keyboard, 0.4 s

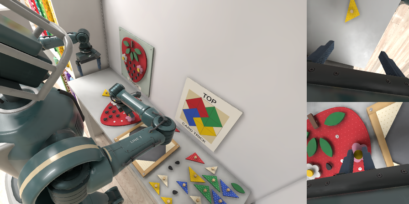R -64 689 592, 29 94 17, 51 0 -86, 22. L -333 571 822, 0 100 0, -69 0 -72, 110. Base. Camera 742, 7 70 71, 100 -9 0

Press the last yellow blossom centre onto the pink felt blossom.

R> f12 x10
